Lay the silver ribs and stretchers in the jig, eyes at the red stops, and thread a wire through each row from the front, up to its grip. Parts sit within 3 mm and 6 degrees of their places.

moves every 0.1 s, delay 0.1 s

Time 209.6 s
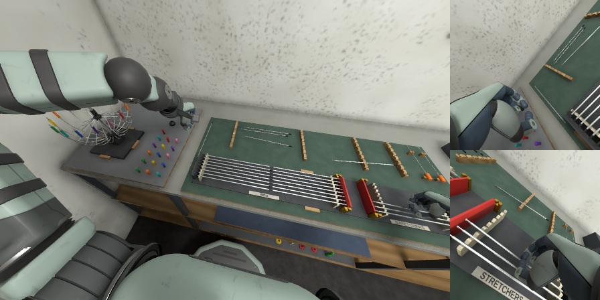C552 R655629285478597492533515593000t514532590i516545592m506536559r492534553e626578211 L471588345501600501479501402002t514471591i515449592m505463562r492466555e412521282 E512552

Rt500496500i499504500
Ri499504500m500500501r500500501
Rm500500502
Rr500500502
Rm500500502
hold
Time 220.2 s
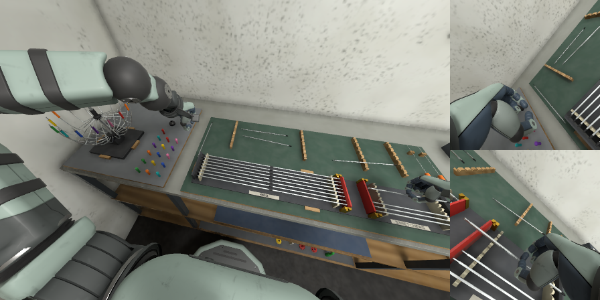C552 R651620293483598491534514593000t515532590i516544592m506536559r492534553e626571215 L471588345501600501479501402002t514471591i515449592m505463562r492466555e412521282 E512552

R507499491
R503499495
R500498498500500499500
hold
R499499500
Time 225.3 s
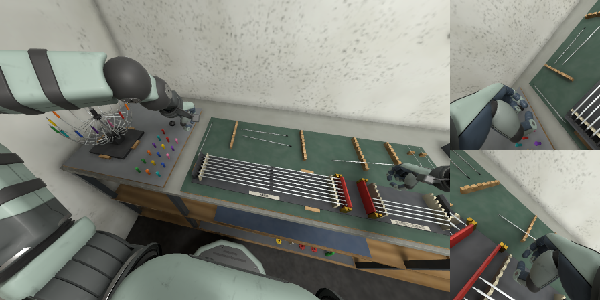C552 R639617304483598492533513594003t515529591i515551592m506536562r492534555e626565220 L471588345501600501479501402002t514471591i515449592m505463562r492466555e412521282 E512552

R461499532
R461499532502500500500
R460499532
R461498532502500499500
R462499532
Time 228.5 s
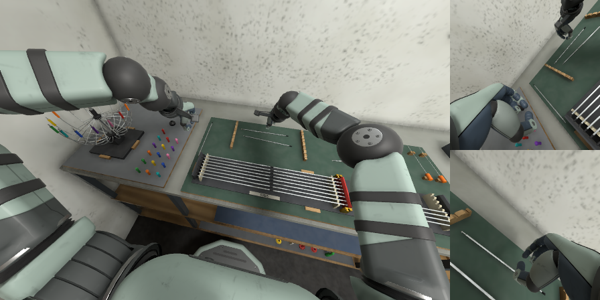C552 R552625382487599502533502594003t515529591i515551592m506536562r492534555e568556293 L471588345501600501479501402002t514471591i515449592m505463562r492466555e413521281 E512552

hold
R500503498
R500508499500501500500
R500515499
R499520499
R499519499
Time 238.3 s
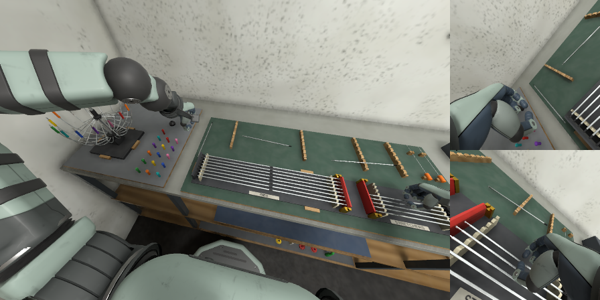C552 R656629292480598492534514593003t515528591i515550591m505536562r492534555e626572216 L471588345501600501479501402002t514471591i515449592m505463562r492466555e412521282 E512552

R498489499 L499502502500493500500
R498480500 L499503504500487499500
R495472501 L500505506500481499500
R487467505501499498500 L500508509501473498500e532494514
R477465510501497496500 L501510512501467498500e540496518
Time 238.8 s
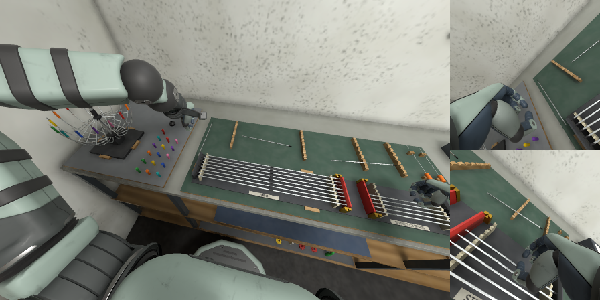C552 R655621293480598493534514593003t515528591i515550591m505536562r492534555e626570216 L471590347502600501498501400002t514471591i515449592m505463562r492466555e419518285 E512552

R469466514502496495500 L501513515501463498500
R465469516502496495500 L502516518502459497500e558501520
R463471516502497495500 L503520522503458497500e566507519
R463470516503496495500 L504522526503458498500e568516519
R464471516503496495500 L504526531503460498500e568530521
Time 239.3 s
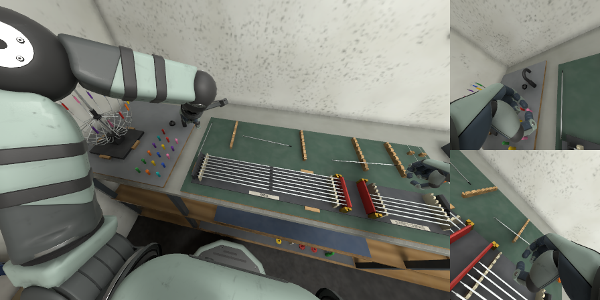C552 R642606300488599494530509595003t515528591i515550591m505536562r492534555e626564218 L473597355505600504558500419002t514471591i515449592m505463562r492466555e447519295 E512552

R466473515503496496500 L505528533504462498500e566543521
R470476513502497496500 L506528531504467499500e557554521
R476481510502498497500e497486511 L506527526503474499500e546559517
R483486506502498498500 L505527517502483499500e531549510
R490492503 L504525508502491499500e517536507
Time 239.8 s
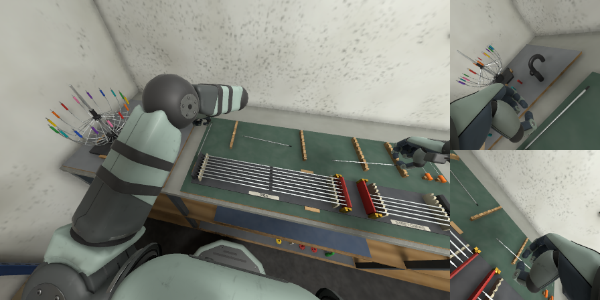C552 R624591308498600498524502597003t515528591i515550591m505536562r492534555e623554222 L475613372502599511597500477002t514471591i515449592m505463562r492466555e479542305 E512552

R495495500 L500519502
L498513500
L498506500
hold
hold
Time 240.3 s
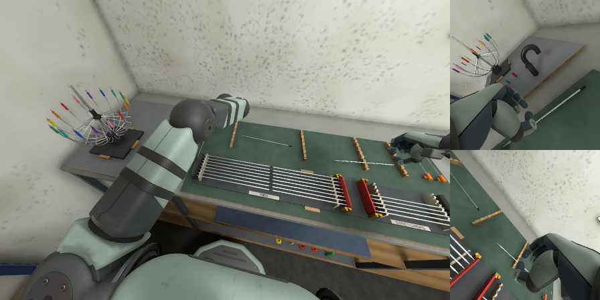C552 R621588310499600500523501597003t515528591i515550591m505536562r492534555e623552223 L476624376502599513599500489002t514471591i515449592m505463562r492466555e483553307 E512552

hold
hold
hold
L497500498
hold
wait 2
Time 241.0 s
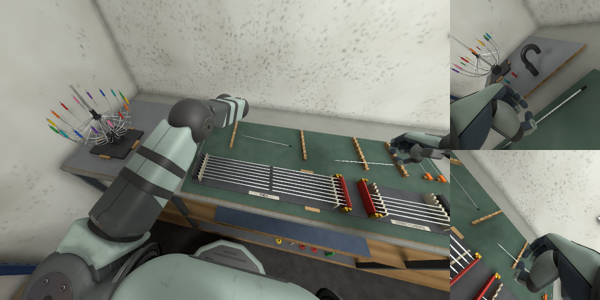C552 R621589310499600500523501597003t515528591i515550591m505536562r492534555e623552223 L476624375502599513599500489002t514471591i515449592m505463562r492466555e482552307 E512552

L498502499
L498506499
L499511498500499499500
L499515498
L499517498500500499500
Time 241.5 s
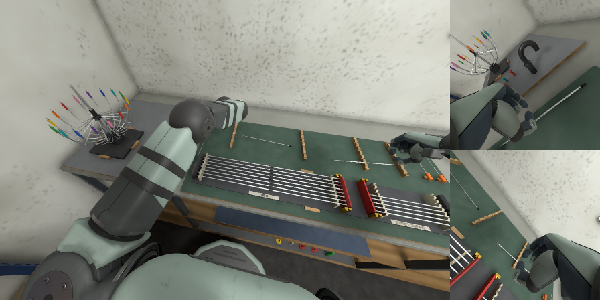C552 R621589310499600500523501597003t515528591i515550591m505536562r492534555e623552223 L476628375502599513599499490002t514471591i515449592m505463562r492466555e482554308 E512552

L498518498499500499500
L498515499
L499511499500500499500
L499507499
L498505498
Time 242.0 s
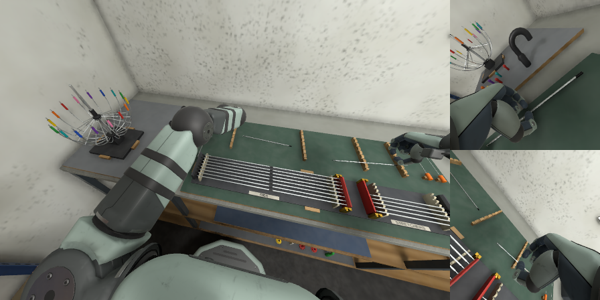C552 R621589310499600500523501597003t515528591i515550591m505536562r492534555e623552223 L476636375504599512599498490002t514471591i515449592m505463562r492466555e482559310 E512552

L498503499
hold
L499499499
Lt500498500i500503500
Lt500495500i501506500
hold
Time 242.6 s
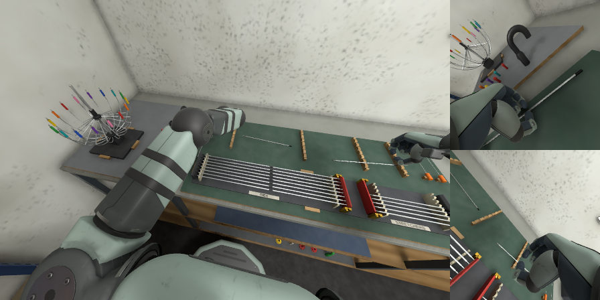C552 R621589310499600500523501597003t515528591i515550591m505536562r492534555e623552223 L476637375504599512599498490002t514471591i515450592m505463562r492466555e482559310 E512552

Lt500496500i501506499
Lt500496500
Lt500501499i500501499
Lt500500499i500502499m500500499r500500499
hold
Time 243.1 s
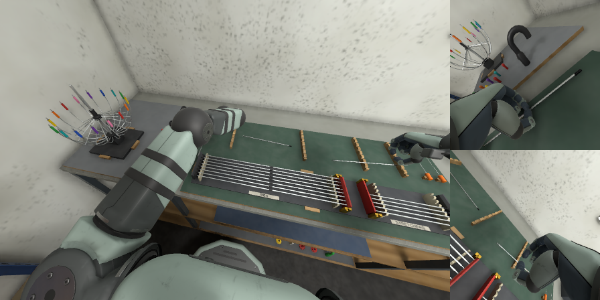C552 R621589310499600500523501597003t515528591i515550591m505536562r492534555e623552223 L476637375504599512599498490000t514467591i516455592m506463562r492466555e482559310 E512552

Lt500498499i500502499m500500498r500500498
Lt501498499
L499497498
L499493499
L498489499500500499500
L498485498499500497500
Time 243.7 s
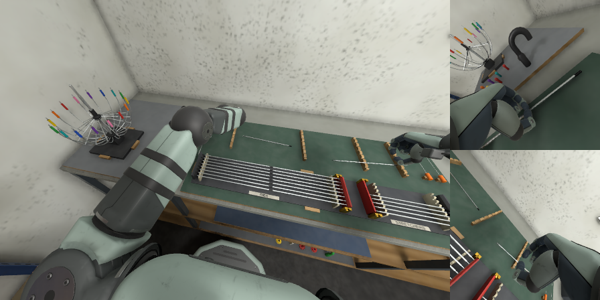C552 R621589310499600500523501597003t515528591i515550591m505536562r492534555e623552223 L476635375504599512599498490000t514467590i516456592m506463560r492466553e481558310 E512552

L498478498499500496500
L498474499499500495500
L497474499499500494500
L498476499499500494500
L498482499499500496500
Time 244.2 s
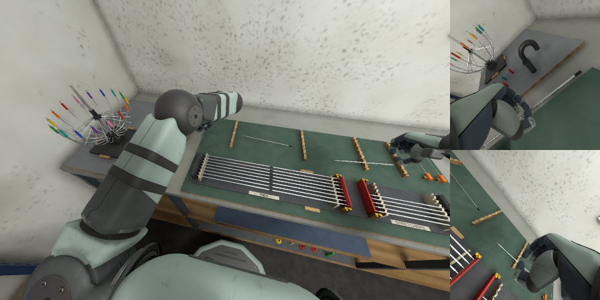C552 R621589310499600500523501597003t515528591i515550591m505536562r492534555e623552223 L476623375513599511599488490000t514467590i516456592m506463560r492466553e477548309 E512552

L499489499499500498500
L499495499
hold
hold
B500499500
B500495500
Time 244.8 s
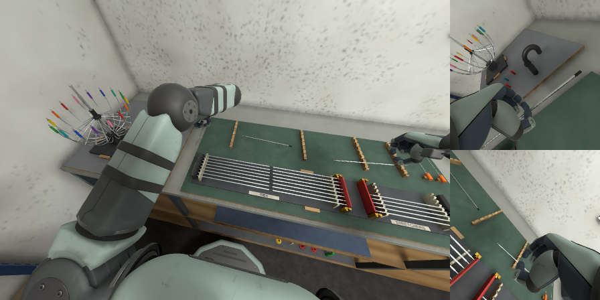C552 R621589310499600500523501597003t515528591i515550591m505536562r492534555e623552223 L476619375515598510598486490000t514467590i516456592m506463560r492466553e475545308 E512552

B500488500
B500480500
B500474499
B500469499
B500463500
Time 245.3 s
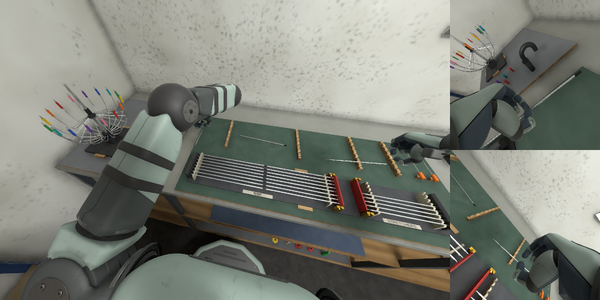C552 R621588310499600500523501597003t515528591i515550591m505536562r492534555e624552223 L476619375516598510598485490000t514467590i516456592m506463560r492466553e476545308 E512552

B500458500
B500453500
R500500499 B500449500
B500445500
B500442499
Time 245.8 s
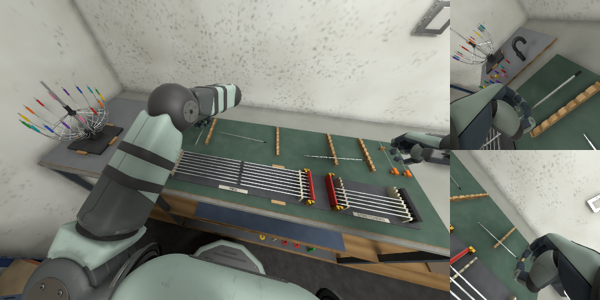C552 R621588310499600500523501597003t515528591i515550591m505536562r492534555e627553223 L476619375515598510598485490000t514467590i516456592m506463560r492466553e479545307 E512552

B500440499
B500438500
B500437500
B500437499
B499437499
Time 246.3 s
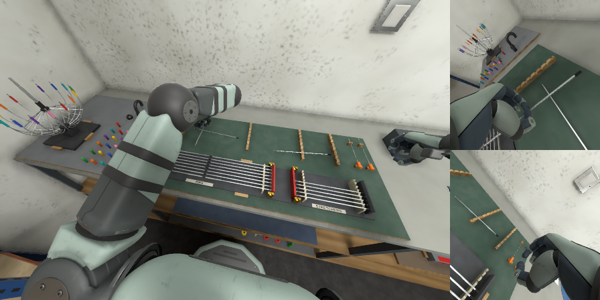C552 R621589310499600500523501597003t515528591i515550591m505536562r492534555e623552223 L476619375515598510598486490000t514467590i516456592m506463560r492466553e476545308 E512552

B499438500
B500439500
L498499499 B500442499
B500445499
B500448500
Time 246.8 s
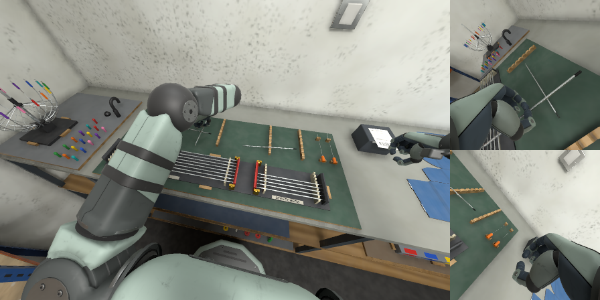C552 R621589310499600500523501597003t515528591i515550591m505536562r492534555e623552223 L476619375515598510598486490000t514467590i516456592m506463560r492466553e475545308 E512552

B500452500
B500457500
B500462500
B500467500
B500473500
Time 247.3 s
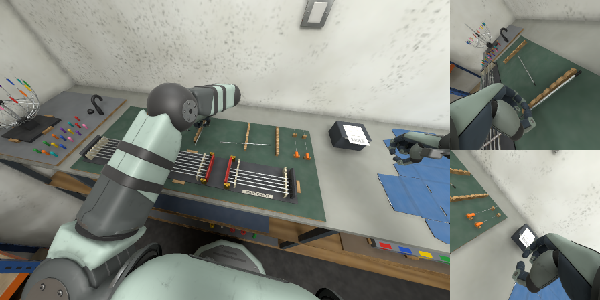C552 R620589310498600500523501597003t515528591i515550591m505536562r492534555e622552224 L475619375515598510598486490000t514467590i516456592m506463560r492466553e474545308 E512552

B500480500
B500486500
B500492500
hold
hold
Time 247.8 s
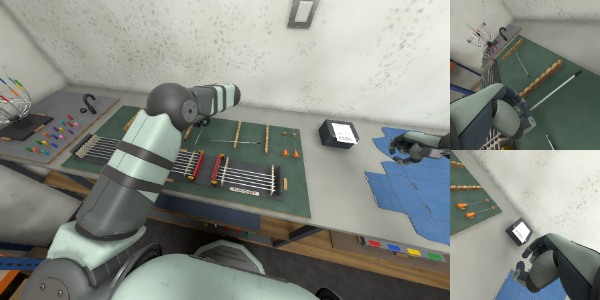C552 R620589310499600500523501597003t515528591i515550591m505536562r492534555e623552224 L475619375515598510598486490000t514467590i516456592m506463560r492466553e475545308 E512552

hold
hold
hold
L500499498500501500500
L499500498500503500500
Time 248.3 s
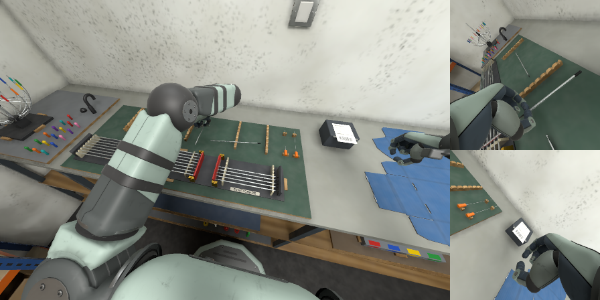C552 R621589310499600500523501597003t515528591i515550591m505536562r492534555e623552223 L476619375515598510598486490000t514467590i516456592m506463560r492466553e475545308 E512552

L498500498500506500500
L499500498500508500500
L500499497500511499500
L501500496500514499500
L501499496500517500500
